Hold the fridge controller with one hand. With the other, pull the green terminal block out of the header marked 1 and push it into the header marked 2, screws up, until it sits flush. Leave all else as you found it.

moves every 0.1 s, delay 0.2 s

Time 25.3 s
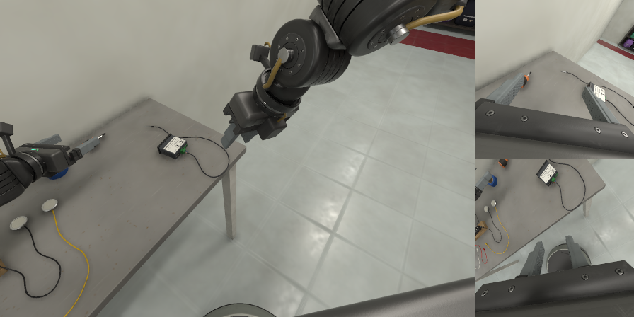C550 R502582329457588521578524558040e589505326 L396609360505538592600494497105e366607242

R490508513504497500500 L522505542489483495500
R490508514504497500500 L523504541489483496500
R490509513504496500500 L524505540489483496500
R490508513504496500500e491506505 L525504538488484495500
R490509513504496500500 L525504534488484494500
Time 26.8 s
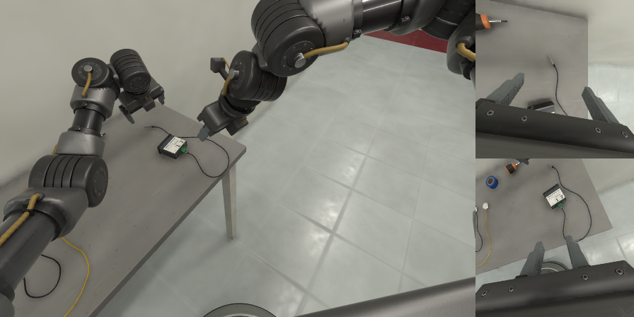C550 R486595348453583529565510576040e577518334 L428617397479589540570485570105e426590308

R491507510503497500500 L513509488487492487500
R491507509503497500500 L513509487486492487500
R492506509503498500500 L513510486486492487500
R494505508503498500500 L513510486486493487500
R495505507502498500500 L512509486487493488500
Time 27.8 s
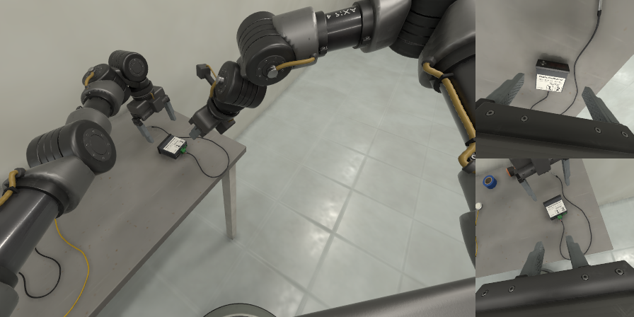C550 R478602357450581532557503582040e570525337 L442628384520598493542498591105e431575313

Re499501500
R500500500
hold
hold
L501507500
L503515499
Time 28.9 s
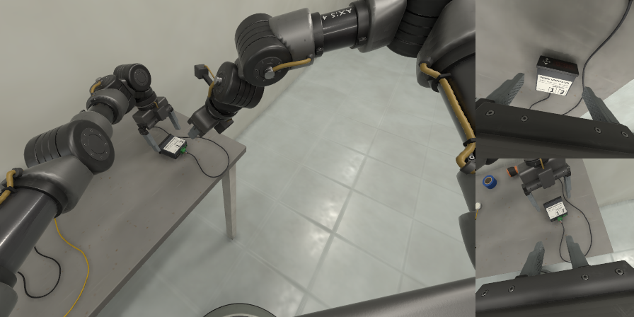C550 R477602358450580532557502582040e570525337 L445636382525596489540500592105e431576313

L503513499
L502507500
hold
hold
L500499500500500500460
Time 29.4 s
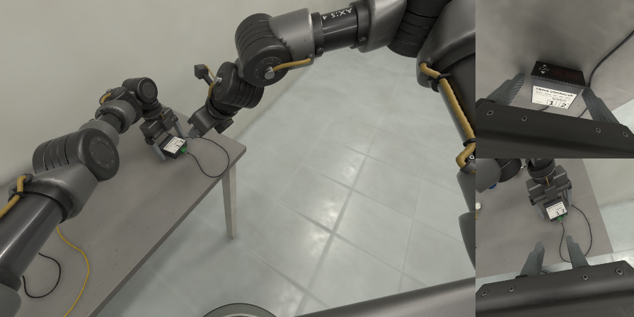C550 R477602358450580532557502582040e570525337 L446645381525596489540500592105e433580312

L500499500500500500460
L500499500500500500460
L500500500
L500500500500500500466
hold
hold
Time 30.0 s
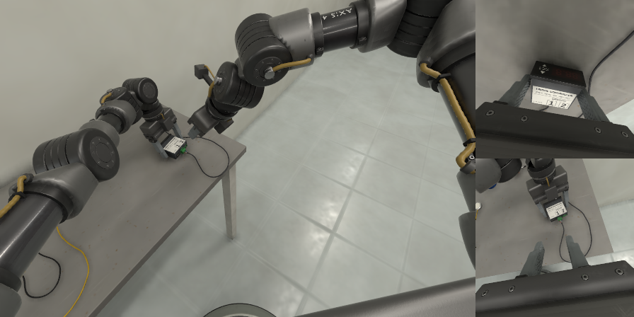C550 R477602358450580532557502582040e570525337 L446644381525596489540500592075e433579312

hold
hold
hold
R494505507502498500500 L500492500501500500500
R486512516505495499500 L500483501
R478519524507493499500 L497472504504499498500e499504499
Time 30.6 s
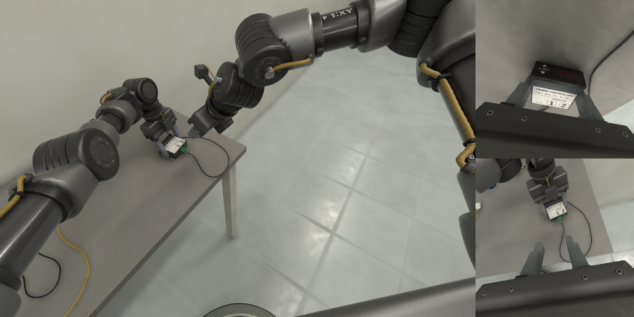C550 R476603359450580533556501583040e569526338 L447644381525596489540500592070e432580312

R473523529509491499500 L494465507507498495500e498505498
R470527533510490500500 L485469513510496494500e493504498
R469528534511489500500 L480478519511495493500e487498499
R470528533511489500500 L478491520510496494500
R472524530510491500500 L481499517508497495500
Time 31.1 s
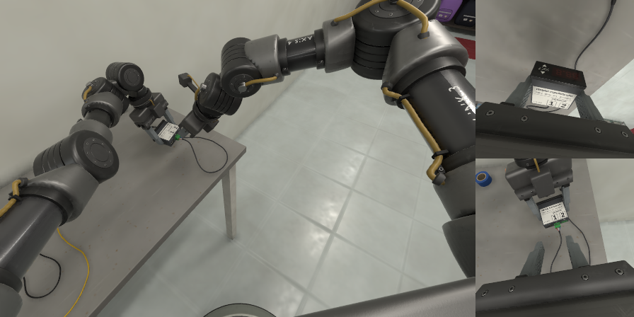C550 R462615374445576536542487590040e557538340 L441630386532595504535485593070e430581312

R478519523508493500500 L489502510505498498500
R485513516506495500500
R492506508
R498502503
hold
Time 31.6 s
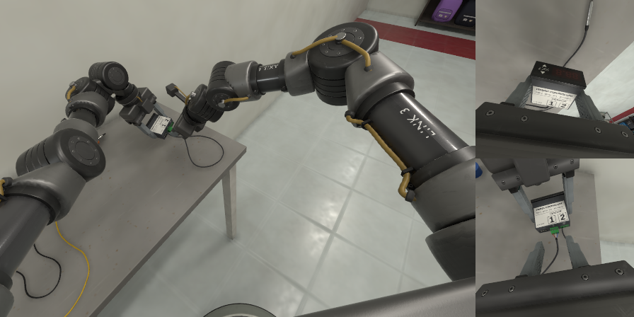C550 R453624384442572538531477592040e548547339 L436630391535593512531476592070e426580311

hold
hold
R497503502500499500492
R494507504
R492510505
R492509505
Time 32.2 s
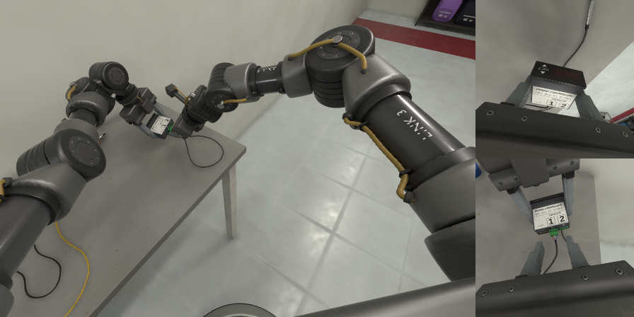C550 R451625385441571538531476592040e545550339 L436630391535593512531477592070e426580311

R493509505
R494507504500500501500
R496505504
R497504502
R497502501
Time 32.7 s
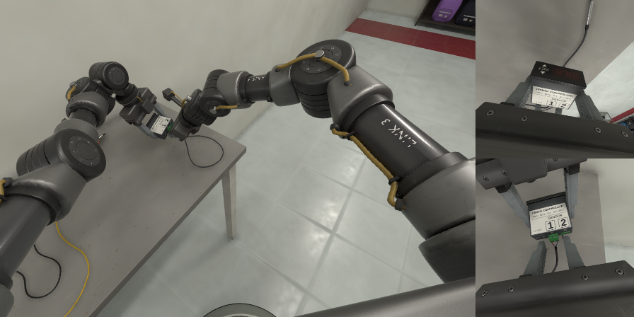C550 R448629387441571538531477592032e542554338 L436630391535593512531477592070e426580311

hold
R500499500
R501500499500500500468
hold
hold
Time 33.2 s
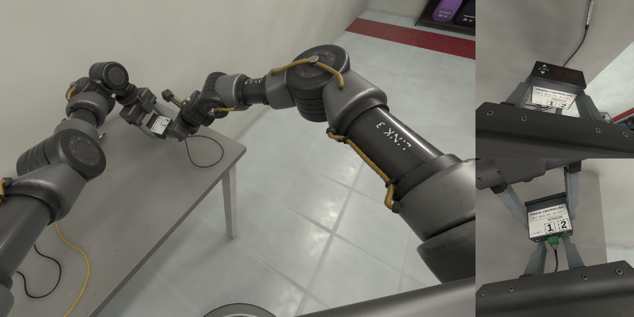C550 R447630388441571538531477592032e540555337 L436630391535593512531477592070e426580311

hold
hold
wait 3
R502499499
R504499499500501499500
R505499498
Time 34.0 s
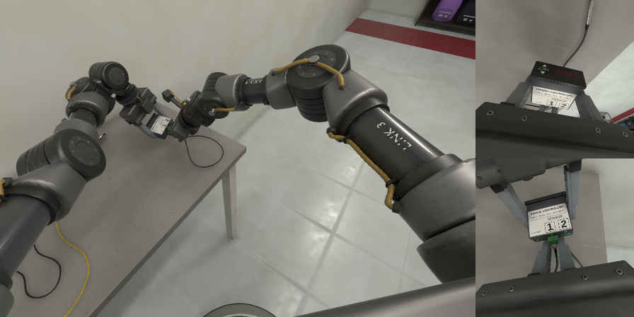C550 R447630388441571538531477592015e540555337 L436630391535593512531477592070e426580311

R506500498500500498500
R508500497499500498500
R509500497
R510500496
R510500496
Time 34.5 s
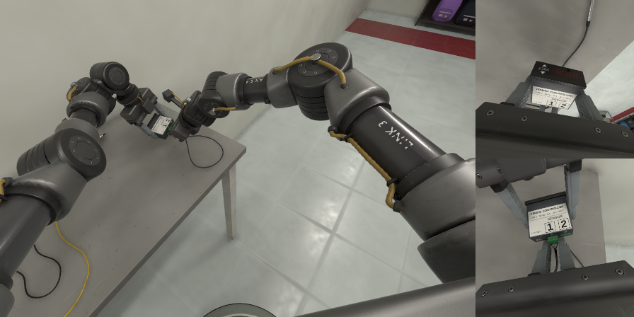C550 R448630387442572538531477592015e541554337 L437630391536593511532477592070e426580311

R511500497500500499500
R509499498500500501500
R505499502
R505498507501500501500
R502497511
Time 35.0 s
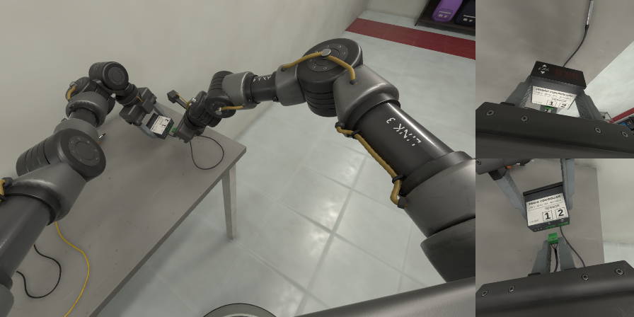C550 R452630386442572538531477592015e545553339 L436630391535593512531477592070e426580311

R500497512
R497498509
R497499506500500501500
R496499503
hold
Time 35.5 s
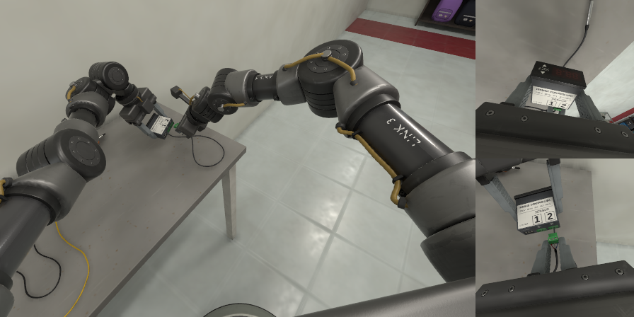C550 R453629391441571538531476592016e545554338 L436630391535593512531477592070e426580311

hold
R499500500
hold
hold
hold
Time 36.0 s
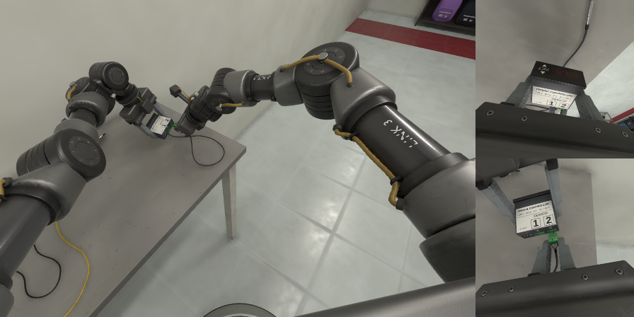C550 R452629392441571538531477592015e544555338 L436630391535593512531477592070e426580311

R499499500
R498499500
R497499500
R497499501
R496499501
R495499501501499501500
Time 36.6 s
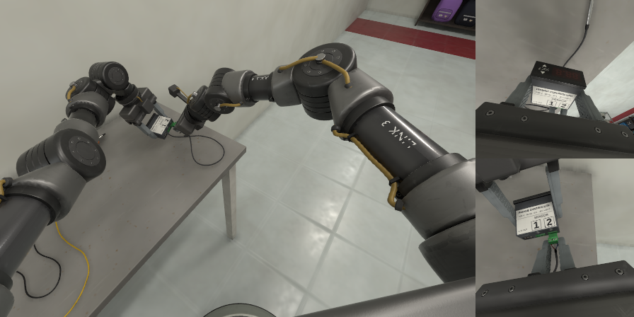C550 R451629392441571538531477592015e542555338 L436630391535593512531477592070e426580311

R494499502501499502500
R492499503
R491499503500499502500
R489499503501499502500
R489499503
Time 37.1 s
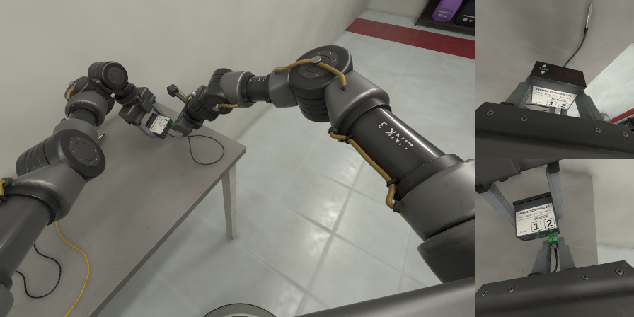C550 R449629393440570538531477592015e541556337 L435630391534593513530477593070e425580311

R488499503501500502500
R489499502
R489499502
hold
R493498501
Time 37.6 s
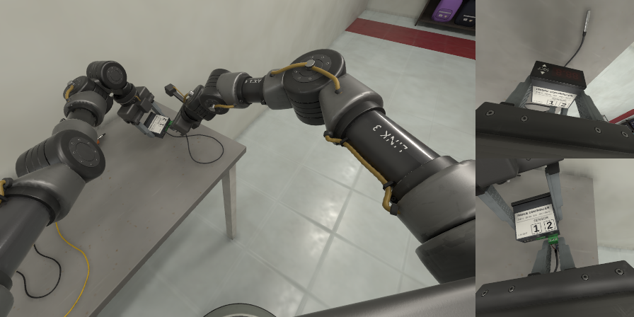C550 R447629394439570538530476592015e538557336 L434629392533594514529476593071e425580311

R498498498500500501500
R503498497500501500500
R506498496499501499500
R507498496
R505498497499500499500
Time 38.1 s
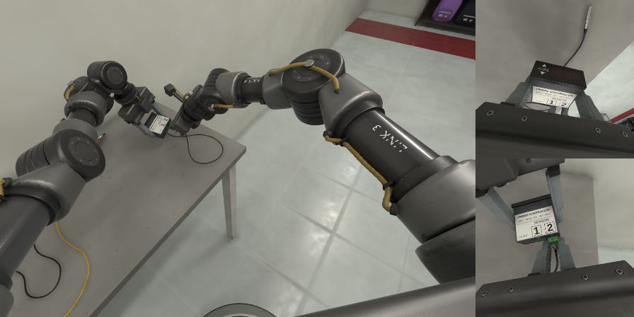C550 R448629394440570538531476592015e539556337 L435629391534593513530476592070e425580311

hold
hold
hold
R499498500501499502500
R497499501502498504500
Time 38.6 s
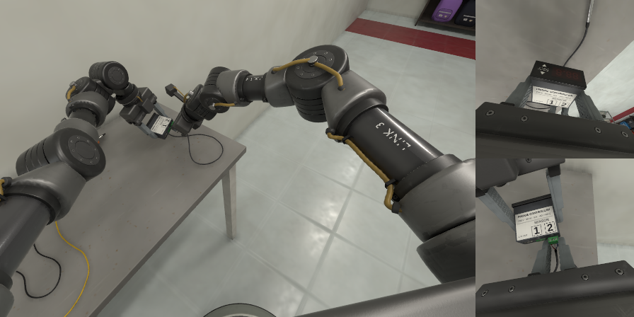C550 R449629393442572538531477592015e540555337 L437630391536593511532477592070e426580311

R495499501501498505500
R493498502501499504500
R491498502501499503500
R490498502501499503500
R490498502501499503500
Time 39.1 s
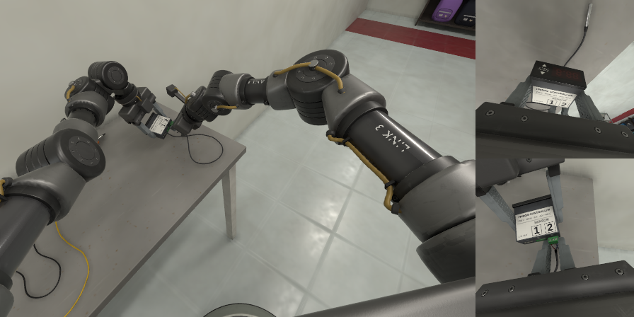C550 R448629394438569538531477592015e541557337 L435630391534593512531477592070e425580311

R490498502501499503500
R490498502501500502500
R491498501500501500500
R492497500500501499500
R492497500500500499500
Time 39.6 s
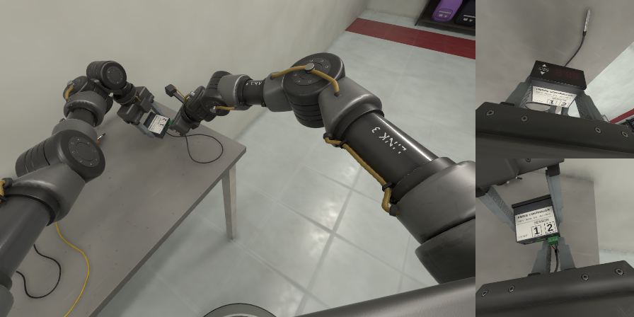C550 R446629394437568538530476592015e539558337 L434629392533594514529476593071e425580311

R492498500500500502500
R494498500501499504500
R498498499501500503500
R503498497500500500500
R506497495499501498500
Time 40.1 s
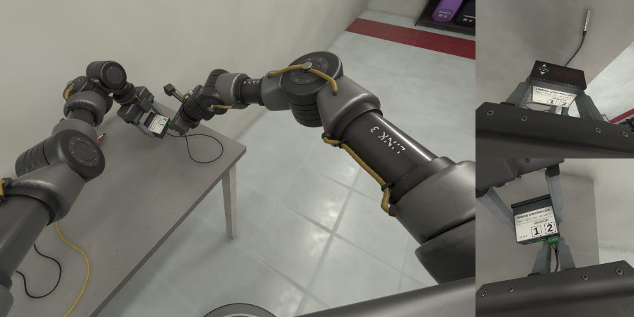C550 R446629394439569538530477592015e538558336 L434629391533593513529476593070e425580311

R508498495499501498500
R506498496
hold
hold
hold
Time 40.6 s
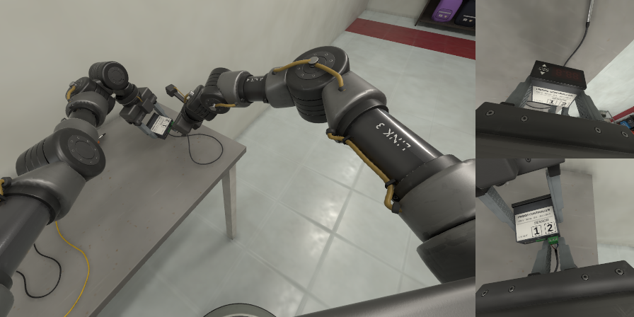C550 R449629393441571538531477592015e540556337 L437630391536593511532476592070e426580311

R502498498500500499519
hold
hold
R502498499
hold
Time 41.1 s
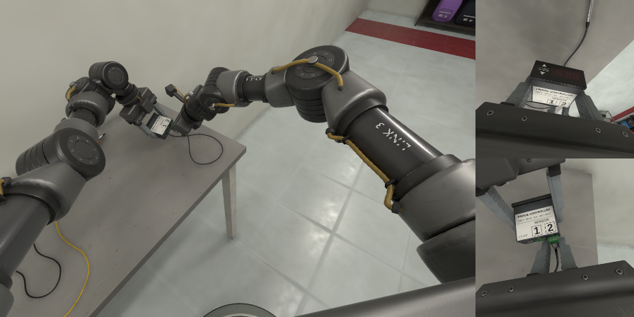C550 R449629392442572538531476592032e540555337 L436630391535593512531477592070e426580311

hold
R501499499
R504495497
R509488494 L501499499
R515481489 L506497494497501500500
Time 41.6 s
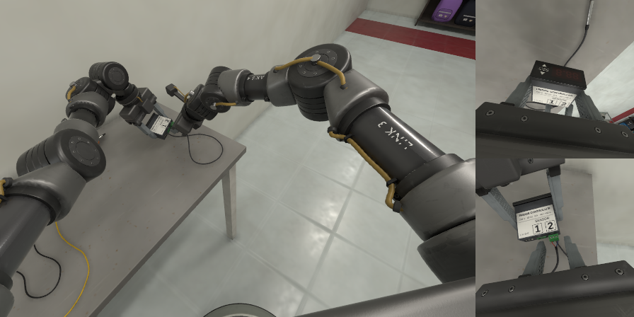C550 R450629392442572538531476592034e541555337 L436630391535593512531477592070e426580311

R520476486e527475505 L513496488494503501500
R523472485e531471503 L519499483491504502500
R524472485e529473502 L522506479489505502500
R520475486e526476500 L519518481488505502500
R515481489e520482499 L514528485489504502500
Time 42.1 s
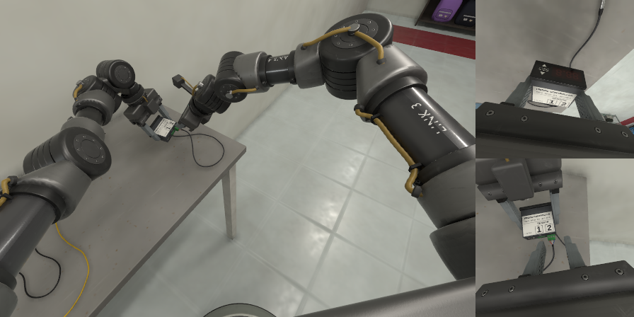C550 R459617387442571539531476592034e552545340 L442630386534594502535486593070e428580312

R508489494e511489499 L506529491492503502500
L502525495495502501500
L500516499e505501500
L500510500e505507499
L500505501
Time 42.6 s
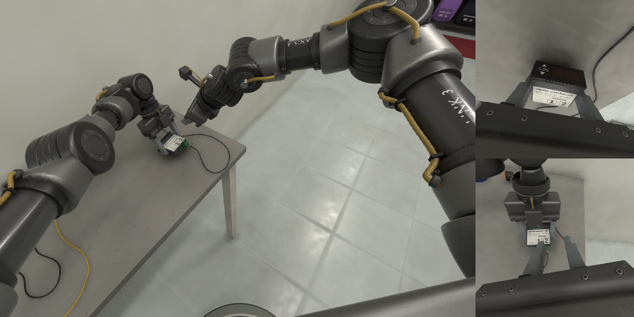C550 R464611383442572538531476592034e560537340 L447642380532594485541501591070e431576313

hold
hold
hold
hold
L500500499500500500529
hold
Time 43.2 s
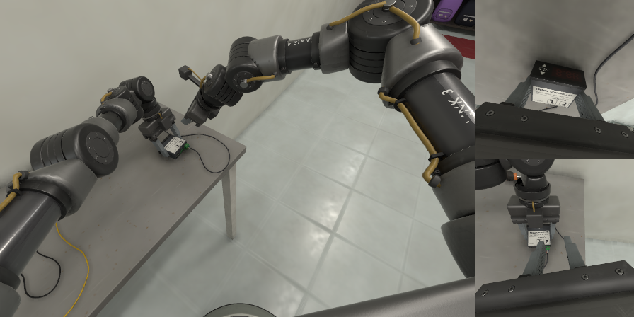C550 R464611383442572538531476592034e560537340 L447644381531594486541500591070e433577313

hold
hold
L499498500
L498491501e501502499
L495482503e502500500
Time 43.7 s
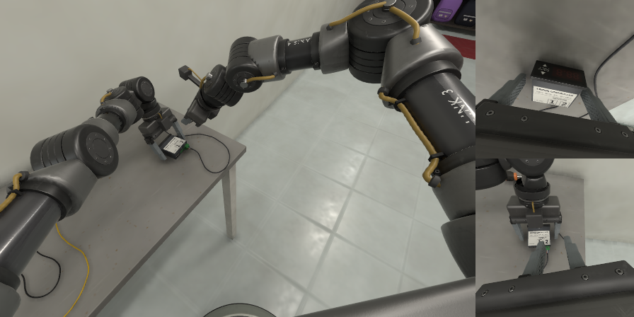C550 R464611383442572538531476592034e560537340 L447644380531594486541500591099e432578313

L493474504e499492502
L491467504e495486503
L490463504
L491463504
L493469503
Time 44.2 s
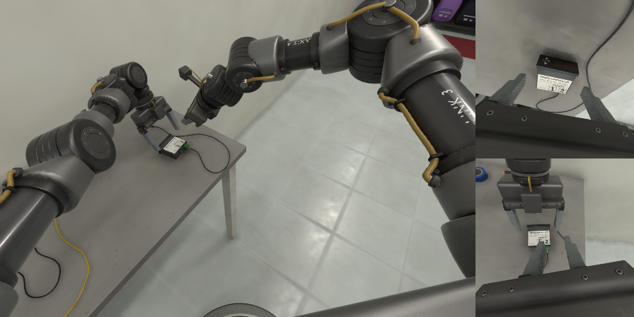C550 R464611383442572538531476592034e560537340 L444632382531594486541500591099e432575313

L495476502
L497486501
hold
hold
hold
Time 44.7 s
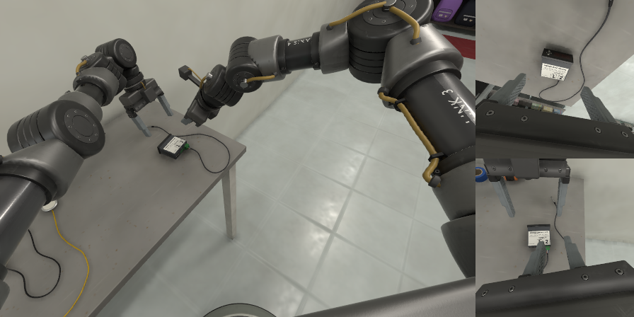C550 R464611383442572538531476592034e560537340 L441620383531594486541500591099e430567315

hold
hold
hold
hold
hold
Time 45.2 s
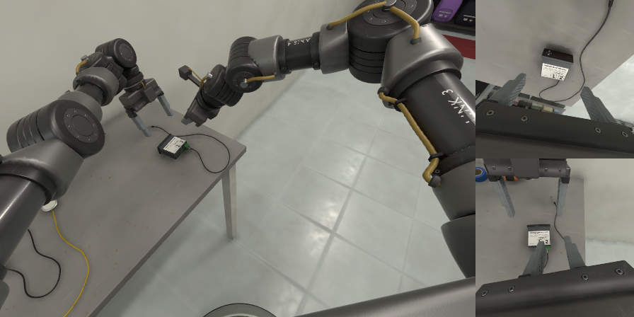C550 R464611383442572538531476592034e560537340 L441620383531594486541500591099e430567315

hold
hold
hold
hold
hold
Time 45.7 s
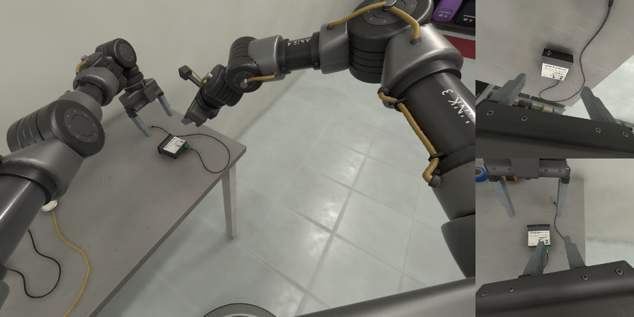C550 R464611383442572538531476592034e560537340 L441620383531594486541500591099e430567315

done
